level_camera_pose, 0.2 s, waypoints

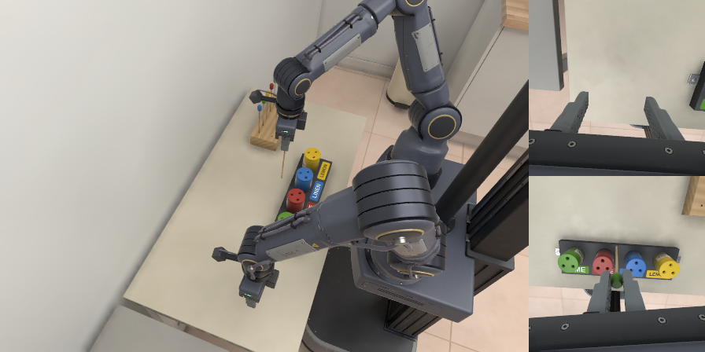R 73 748 666, 0 100 1, 20 -1 98, 14. L 1 877 310, 0 100 0, 35 0 94, 70. Base. Camera 1023, 2 80 60, 100 -2 0
R518687416500600501520499598014 L500719327500600500535500594070 B500500500

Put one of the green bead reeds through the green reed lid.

R519684403500600501522499598010 L500719328500600501534499594070 B499500500
